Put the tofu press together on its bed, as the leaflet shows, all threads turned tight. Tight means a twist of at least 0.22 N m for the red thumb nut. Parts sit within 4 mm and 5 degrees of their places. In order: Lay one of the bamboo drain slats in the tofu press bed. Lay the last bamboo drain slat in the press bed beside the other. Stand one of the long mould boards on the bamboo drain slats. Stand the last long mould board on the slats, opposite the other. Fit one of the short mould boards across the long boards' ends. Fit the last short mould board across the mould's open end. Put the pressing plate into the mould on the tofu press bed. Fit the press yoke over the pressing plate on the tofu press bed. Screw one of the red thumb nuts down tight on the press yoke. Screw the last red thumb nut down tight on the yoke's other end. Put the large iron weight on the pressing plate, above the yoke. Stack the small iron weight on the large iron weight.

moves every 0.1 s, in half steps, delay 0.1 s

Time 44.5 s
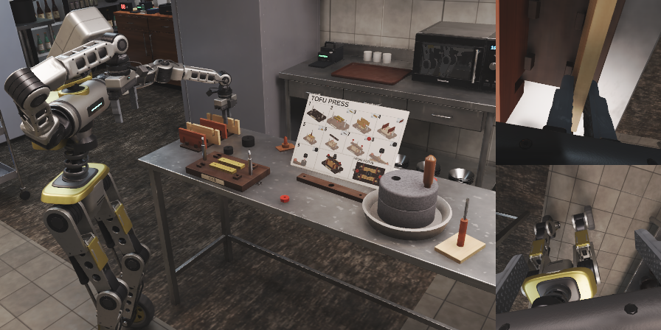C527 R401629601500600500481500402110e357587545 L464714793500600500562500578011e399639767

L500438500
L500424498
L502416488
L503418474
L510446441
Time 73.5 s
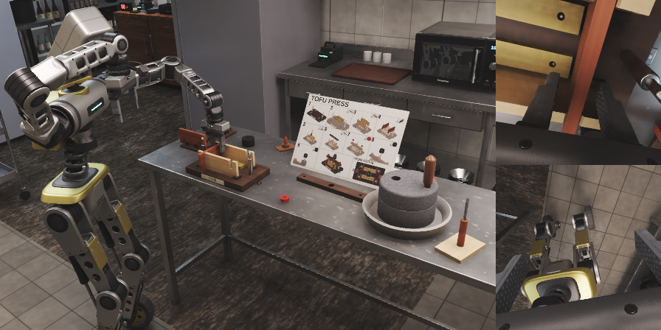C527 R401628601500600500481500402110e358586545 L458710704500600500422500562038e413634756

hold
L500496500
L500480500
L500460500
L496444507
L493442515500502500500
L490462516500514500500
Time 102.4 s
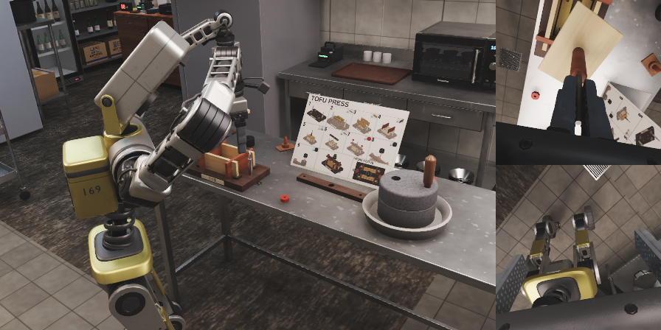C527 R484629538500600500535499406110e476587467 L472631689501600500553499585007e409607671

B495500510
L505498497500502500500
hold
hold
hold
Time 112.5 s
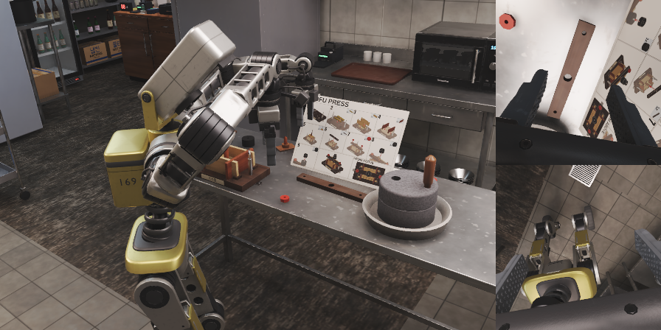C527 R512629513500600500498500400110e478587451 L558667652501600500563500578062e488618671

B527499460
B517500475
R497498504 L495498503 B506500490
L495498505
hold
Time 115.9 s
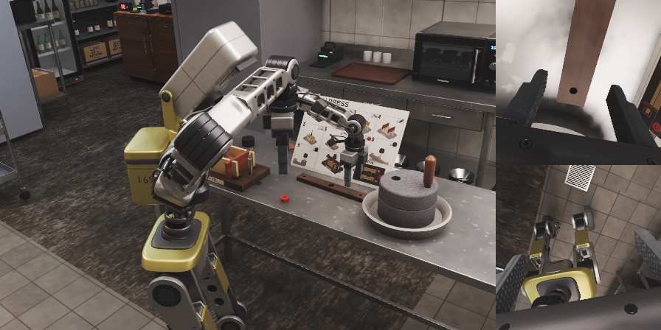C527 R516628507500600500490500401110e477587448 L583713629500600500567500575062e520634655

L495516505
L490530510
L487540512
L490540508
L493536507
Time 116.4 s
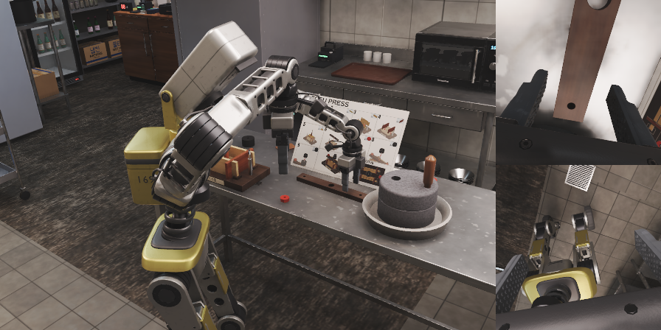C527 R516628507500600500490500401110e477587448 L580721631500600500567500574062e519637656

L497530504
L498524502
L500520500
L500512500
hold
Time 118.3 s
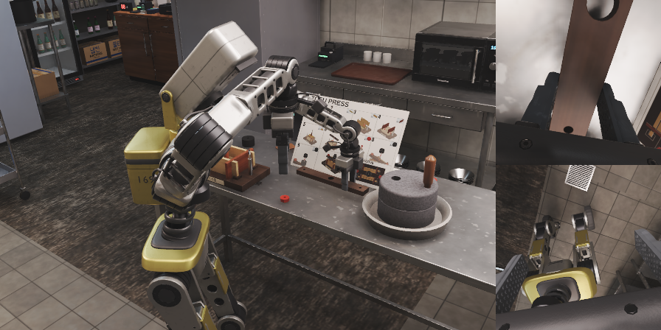C527 R516628507500600500490500401110e477587448 L579716632501600500568500573039e516634659

L485408513502514502500
L483404515502516502500
L485406515500516500500
L485408515500516500500
L485416513500514502500
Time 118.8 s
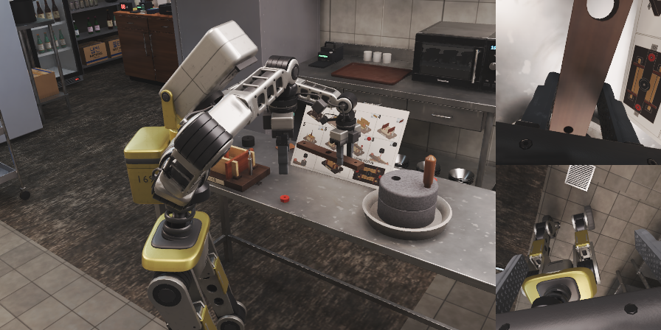C527 R516629507500600500490500401110e477587447 L575688636501600500579500561039e508625665

L487422512500512502500
L490430510502510500500
L490438508502510500500
L490446508500510500500e492478500
L492454509500508500500
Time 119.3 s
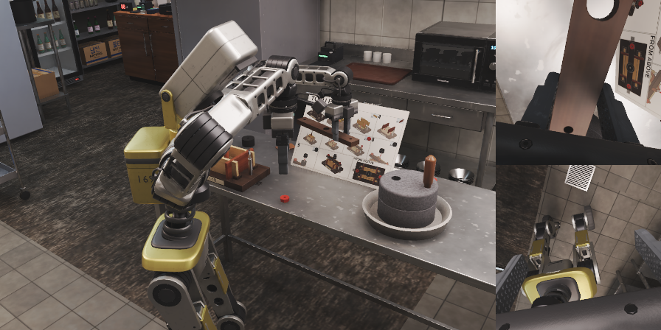C527 R516629507500600500490500401110e477587447 L572671639500600500585500553039e505620667

L495468505
L498484502
hold
hold
hold
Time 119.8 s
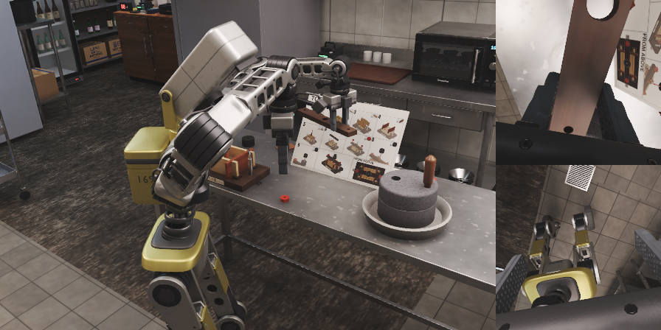C527 R516628507500600500490500401110e477587447 L571666640501600500586500551039e504619667

B496500504
B486500514
L498500502500502500500 B472499529
R493498503 L493498505 B459498543
L493496503500500500500 B449498553
R498498502 L496496501 B443497559
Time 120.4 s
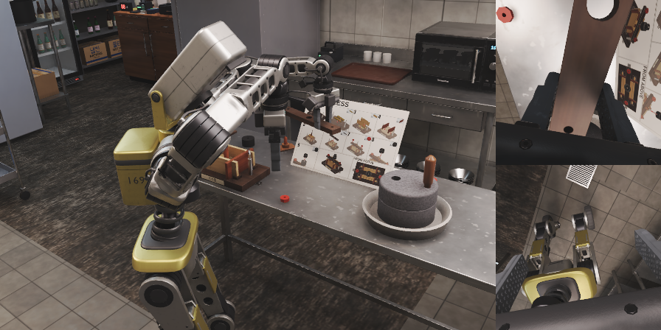C527 R507629515500600500500500400110e473587453 L548666653500600499581500559039e473619674

B440497562
B442497560
B449497554
B459498544
B471499531
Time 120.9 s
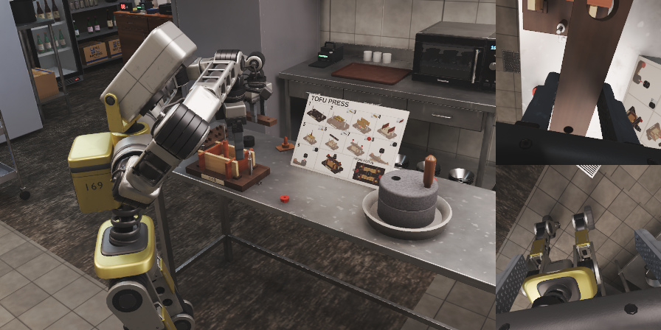C527 R483628529500600499522499402110e465587461 L493666673501600499566500575039e418619677

R504502499 B485499516
R502502498 L507502497
hold
R504502499 L504500499
hold
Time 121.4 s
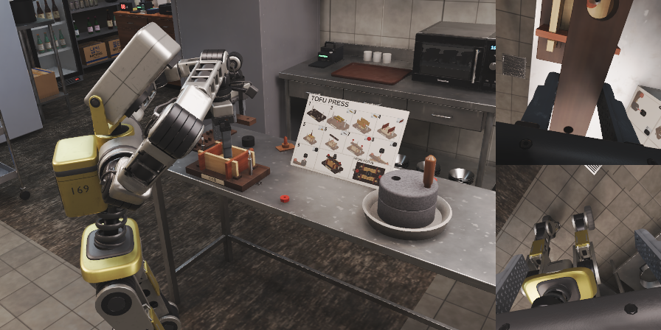C527 R479629531500600500526500403110e463587462 L484666675500600500563500578039e412619676

hold
hold
hold
hold
L498502500
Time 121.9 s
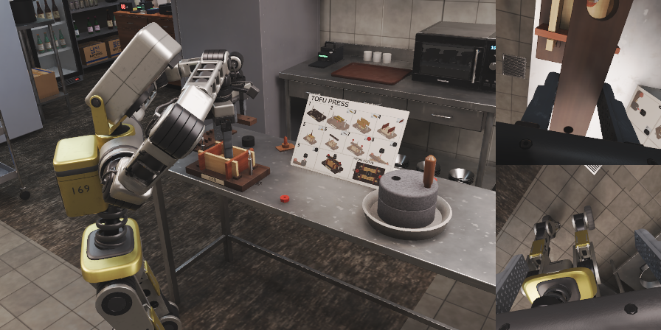C527 R479629531500600500526500403110e463587462 L483666675500600500563500578039e411619676

L496516501
L493532503
L493544503
L496550501
L498552500
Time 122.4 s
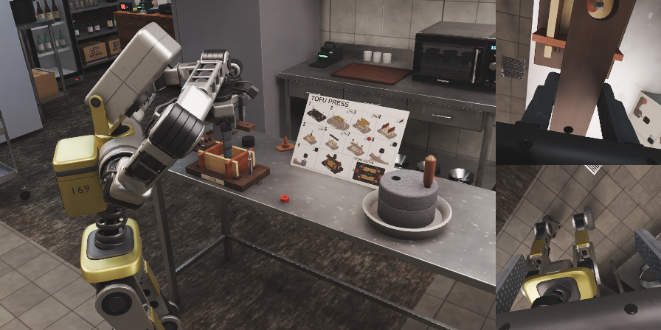C527 R479629531500600500526500403110e463587462 L482675675500600500563500578039e410622678

L500548500
L500542500
L500536500
L500528500
L500522500
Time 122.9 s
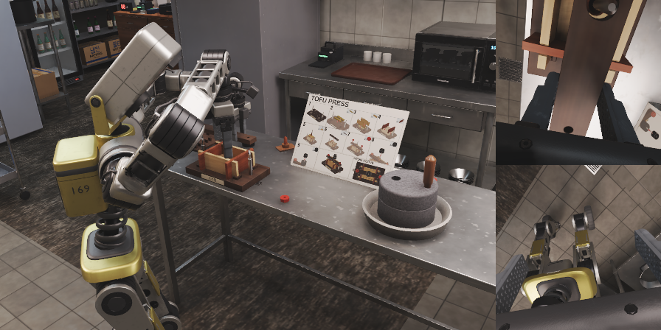C527 R479629531500600500526500403110e463587462 L482686675500600500563500578039e410626678

L500512500
hold
L500498500
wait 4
L502498500
hold
hold
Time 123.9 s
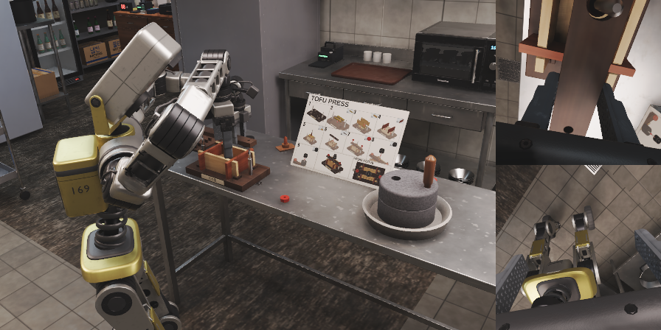C527 R479629531500600500526500403110e463587462 L482688675500600500563500578039e410626678

hold
L500502500
L500506500
L498510500
L498512500
L498510500
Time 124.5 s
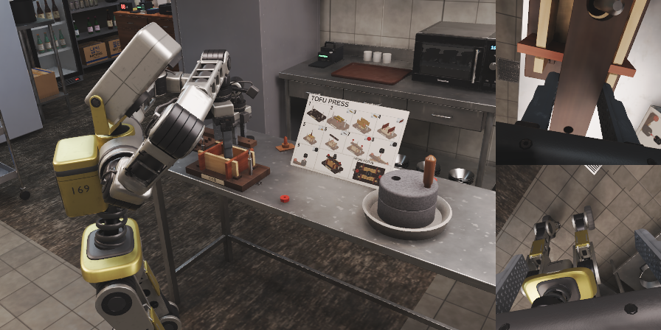C527 R479629531500600500526500403110e463587462 L482689675500600500563500578039e410627678

L500510500
L500510500
L500512500
L500510500
L500510500
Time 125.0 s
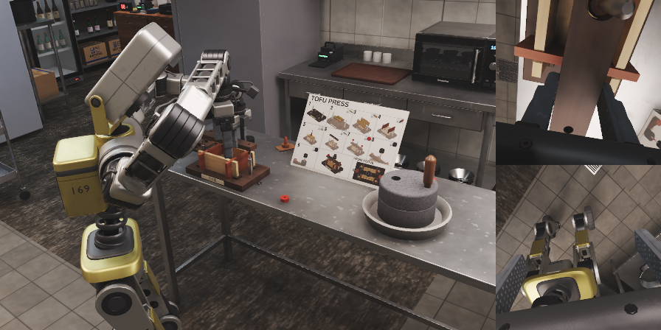C527 R479629531500600500526500403110e463587462 L482693675500600500563500578039e411628678

L500510500
L500510500
L500510500
L500510500
L500510500
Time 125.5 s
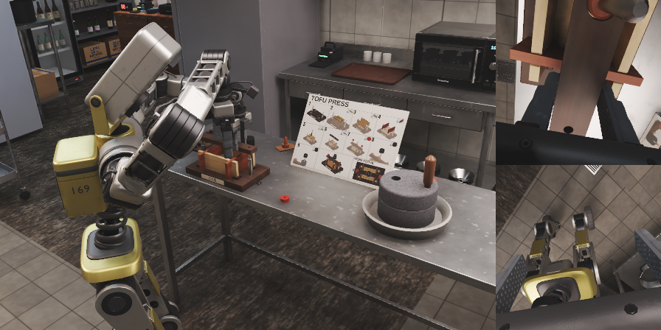C527 R479629531500600500526500403110e463587462 L482696675500600500563500578039e411629678

L500510500e498498500
L498512500e504496499
L500510500
L500510500
L500510500
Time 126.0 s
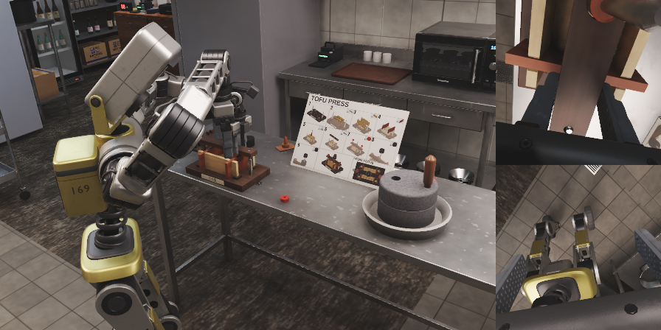C527 R479629531500600500526500403110e463587462 L482699675500600500563500578039e412629678

L500510500
L500510500
L500512500
L500512500
hold
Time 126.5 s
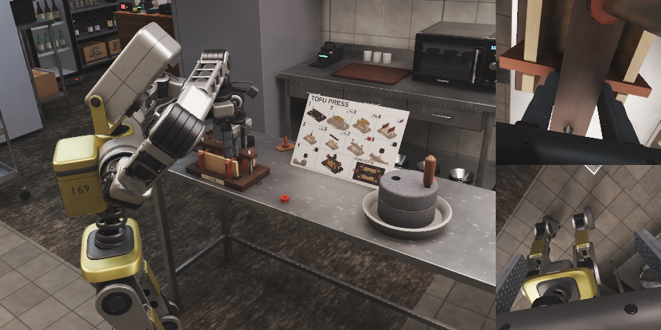C527 R479629531500600500526500403110e463587462 L482702675500600500563500578039e412630678

hold
hold
L498504500500500498515
hold
hold
L500504500
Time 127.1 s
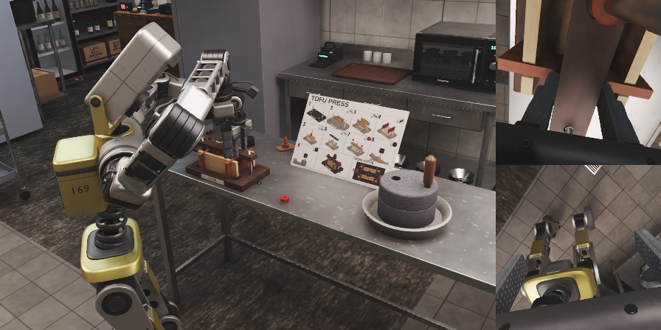C527 R479629531500600500526500403110e463587462 L482702675501600500563499578039e412630678

hold
hold
hold
hold
L500492500
L500474500
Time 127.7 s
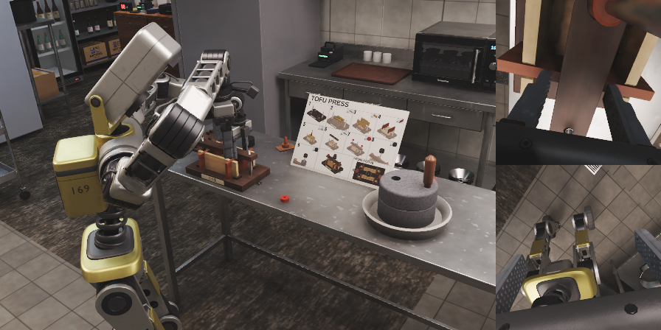C527 R479629531500600500526500403110e463587462 L482703675501600500563499578054e412630678

L502454498500498502500
L505440495500490502500
L515440485500484500500
L534458464500482500500
L548478447500478500500
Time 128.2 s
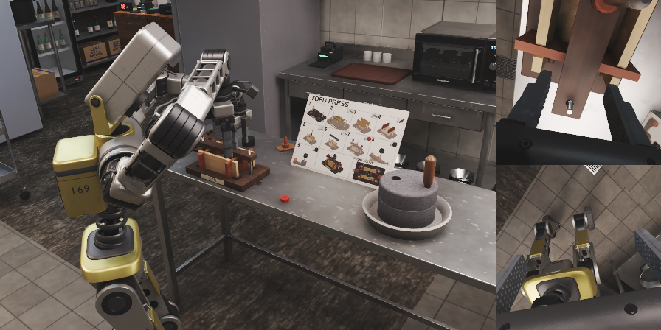C527 R479629531500600500526500403110e463587462 L485689673501600500556500583054e414625677

L556490438500472502500e558480475
L558496436500468500500
L564498429500468500500
L564502427500470500500
L561504431500468500500
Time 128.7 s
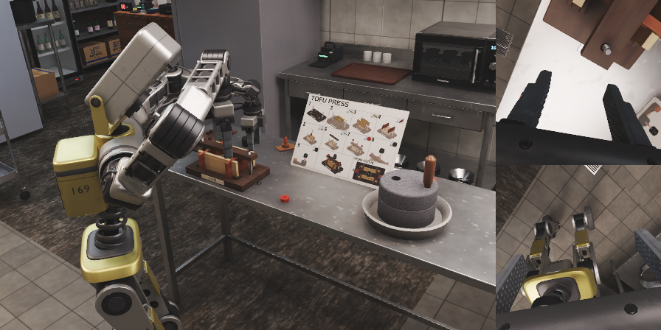C527 R479629531500600500526499403110e463587462 L500687655500600500532500595054e432622668

L556506438500466500500
L551510443500466500500
L548516447500466498500
L547526449500468498500
L547536451500472498500
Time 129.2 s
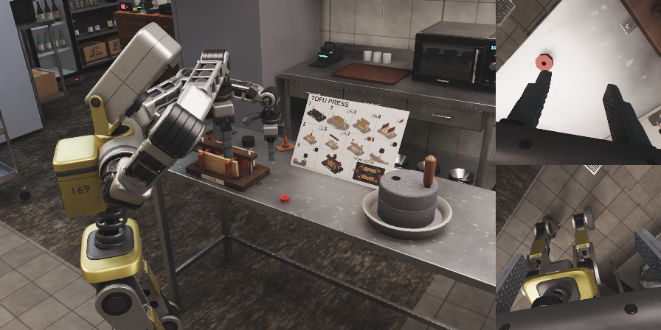C527 R479629531500600500526499403110e463587462 L515690638500600500500500600054e447624656

L540548455500476500500
L532556464500480500500
L524558474500482500500
L515556485500484498500
L508550491500488498500e509520486
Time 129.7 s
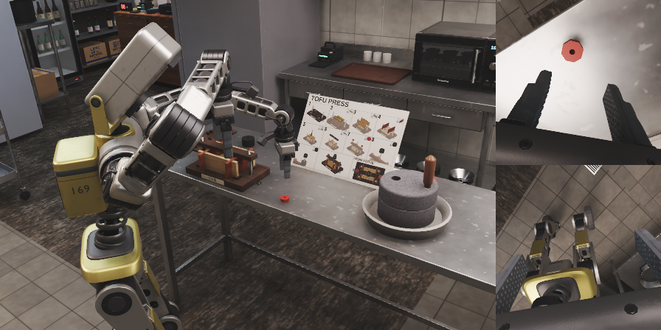C527 R479629531500600500526500403110e463587462 L524704628500600500480500598054e456633646

L503542496500490500500
L502534498500492500500
L500526500500494500500
hold
L500504500
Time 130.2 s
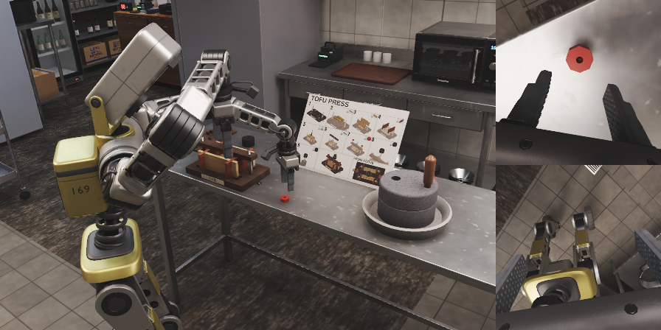C527 R479629531500600500526500403110e463587462 L524714628500600500472500596054e458637644

hold
hold
L495516497500508500500
L489532496500516500500
L489540496500518500500
L493536496500516498500
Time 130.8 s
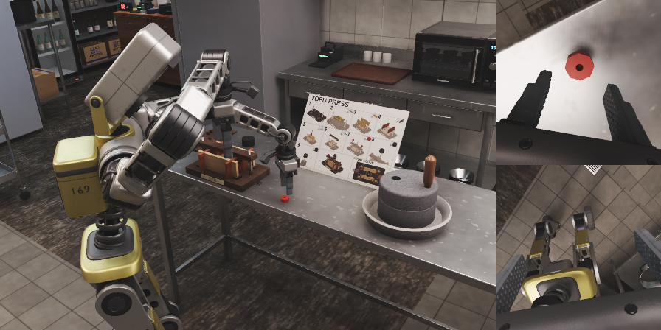C527 R479629531500600500526500403110e463587462 L523720627500600500481500598054e457639644

L495530497500510500500
L496524499
L498522500
L498520500
L498512500
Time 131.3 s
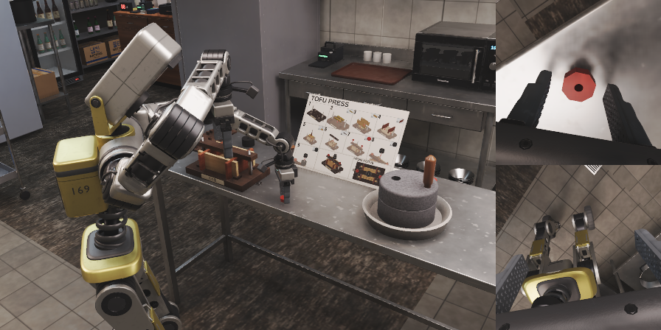C527 R479629531500600500526500403110e463587462 L522726626500600500485500599054e458643643

L500504500
hold
hold
L500500500500500500465
hold
hold
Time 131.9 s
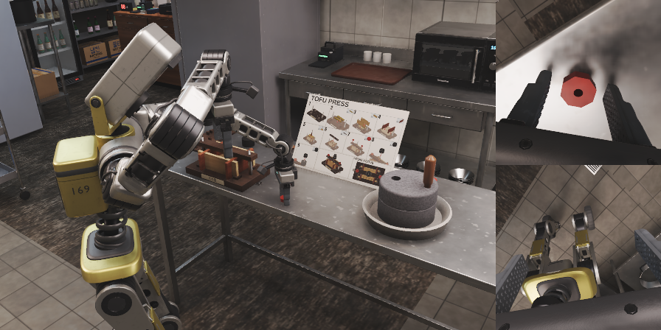C527 R479629531500600500526500403110e463587462 L522727626500600500485500599031e458644643

hold
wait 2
L500496500
L500478500500498500500
L500456500500496500500
L500438500500490500500
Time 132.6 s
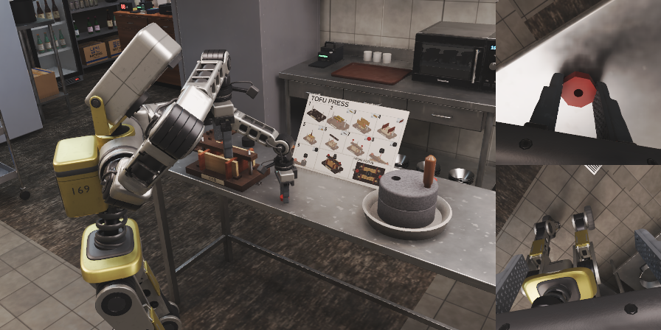C527 R479629531500600500526500403110e463587462 L522724626500600500484500599031e457641644

L500424500500484500500
L500408500500478500500
L500398500500476500500
L500394502500476500500
L495394503500476502500e487440503
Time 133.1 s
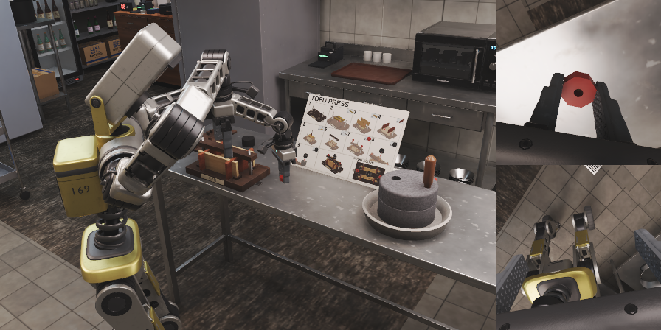C527 R479629531500600500526500403110e463587462 L522700626501600501467500594031e454627648

L487396512500476502500
L477402524500474500500
L461414539500474500500
L448428553500474500500
L441448559500470500500
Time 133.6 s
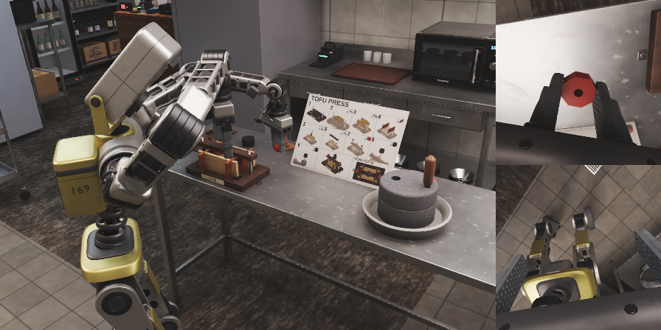C527 R479629531500600500526500403110e463587462 L515674633501600501446500584031e444613655

L438466561500466502500
L435480566500464502500
L428486573500464502500
L425494576500468500500
L423498576500472500500e418508542
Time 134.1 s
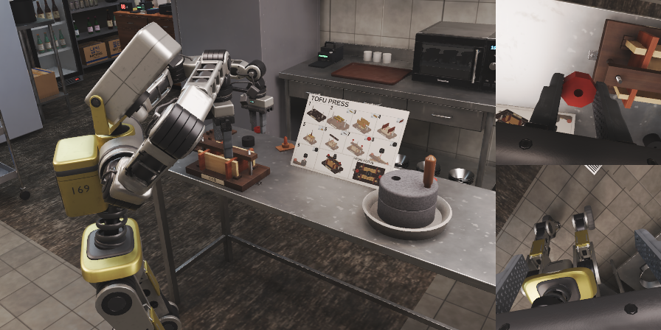C527 R479629531500600500526500403110e463587462 L497667652500600500422500562031e424612669

L425500574500474500500e419512536
L425500574500476502500e420518530
L423500576500476502500
L425500576500474500500
L428500573500472500500
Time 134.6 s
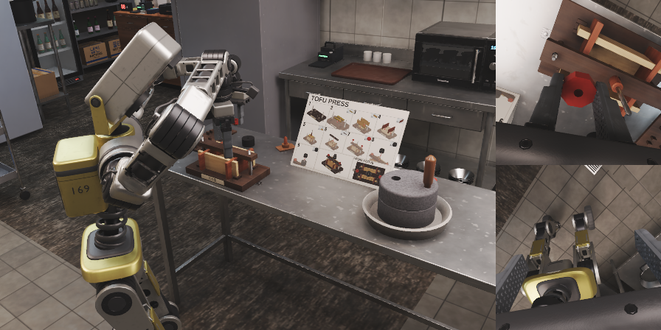C527 R479629531500600500526500403110e463587462 L477667672500600500409500541031e402618678

L433502568500470502500
L441502559502468502500
L448504553502466500500
L451506551500468500500
L448512553500472500500
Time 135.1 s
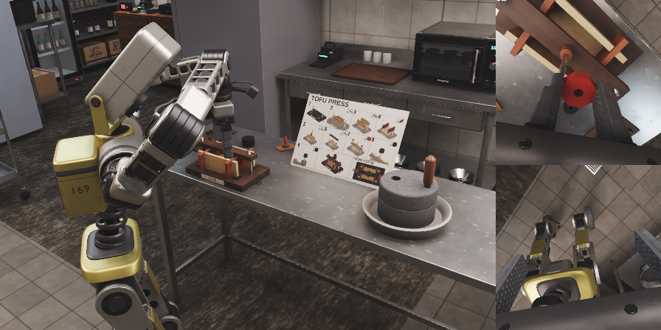C527 R479629531500600500526500403110e463587462 L460667689500600500401500513031e389627680

L446520554500478500500
L446528552502486500500
L454536546502490502500
L464542537500490502500
L476544526500490500500
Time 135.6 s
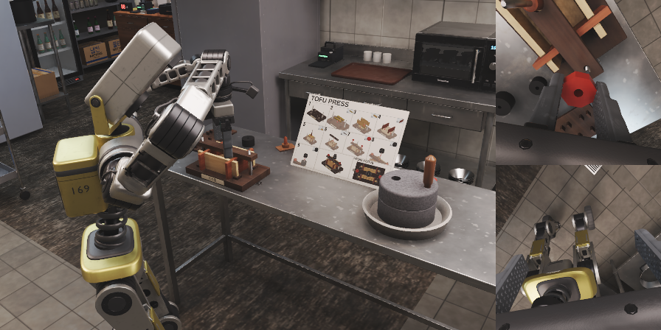C527 R479629531500600500526500403110e463587462 L447675703500600500400500496031e379635680

L485542513500492500500
L493538507500494500500
L497530504500494500500
L500516500
hold
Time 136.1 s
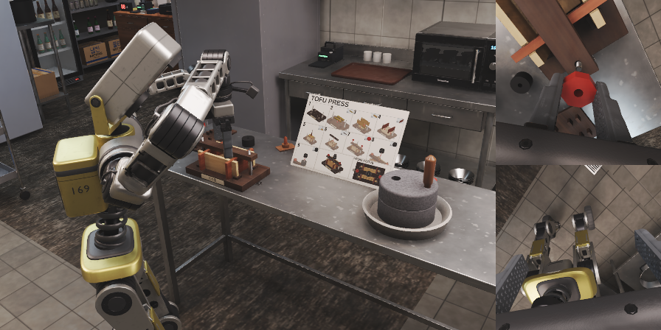C527 R479629531500600500526500403110e463587462 L444685706500600500401500489031e377637679

hold
hold
L500502500
L500508500
L500512500
L500510500
